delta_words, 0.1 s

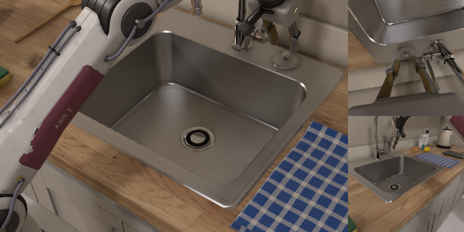R 213 775 1060, 25 91 34, -80 0 60, 44. Camera 1026, -4 69 72, 100 6 0

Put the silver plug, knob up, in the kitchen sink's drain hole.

R right 2 down 6 away 2
